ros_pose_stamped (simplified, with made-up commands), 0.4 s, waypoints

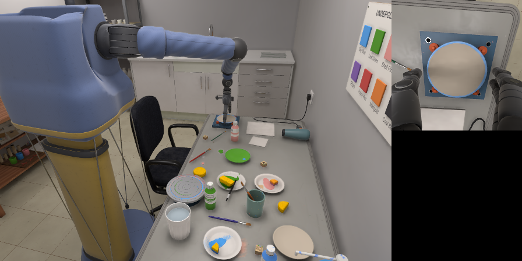R 810 -526 790, -1 0 -100, 100 8 -1, 152, tips 0 -91 177, 15 91 178, -15 90 178. Base. Camera -872 -892 1605, 82 30 -48, 33 -94 -4
pose: {position: {x: 0.8102, y: -0.5255, z: 0.7899}, orientation: {x: -0.678, y: -0.735, z: 0.001, w: 0.004}}
gripper: {position: 0.1523}
thumb: {thumb_x: 0.0000, thumb_y: -0.0915, thumb_z: 0.1771}
index: {index_x: 0.0152, index_y: 0.0907, index_z: 0.1783}
middle: {middle_x: -0.0152, middle_y: 0.0900, middle_z: 0.1781}
base: {forward: 0.0000, left: 0.0000, turn_left: 0.000}

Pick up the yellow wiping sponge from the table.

pose: {position: {x: 0.7933, y: -0.5351, z: 0.8194}, orientation: {x: -0.668, y: -0.744, z: 0.002, w: 0.005}}
gripper: {position: 0.1411}
thumb: {thumb_x: 0.0000, thumb_y: -0.0805, thumb_z: 0.1771}
index: {index_x: 0.0152, index_y: 0.0787, index_z: 0.1783}
middle: {middle_x: -0.0152, middle_y: 0.0780, middle_z: 0.1781}
